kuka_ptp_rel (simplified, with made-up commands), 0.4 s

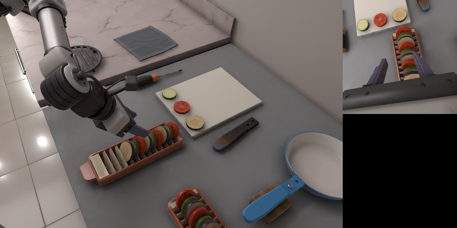R joints -3 108 92 127 111 86 -105, 550 -382 98, 55 -21 -81, -37 -93 0, 59. Torso joints 634. Base. Camera 258 -687 593, 55 38 -74, 60 -80 3

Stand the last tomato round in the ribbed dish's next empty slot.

PTP_REL {A1 -1.13, A2 -4.17, A3 -1.43, A4 -21.38, A5 -15.10, A6 -2.38, A7 24.73}
